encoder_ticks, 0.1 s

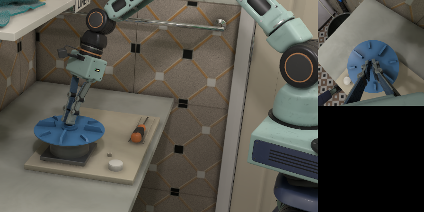R joints 11 49 26 86 1 39 -69, 624 164 136, 11 36 -93, 96 -29 0, 8. Torso joints 424. Base. Camera -207 1276 752, 41 -83 -38, -88 -47 7
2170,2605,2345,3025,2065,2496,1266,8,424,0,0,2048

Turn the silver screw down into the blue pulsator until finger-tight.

2167,2601,2340,3032,2068,2485,1280,0,423,0,0,2048
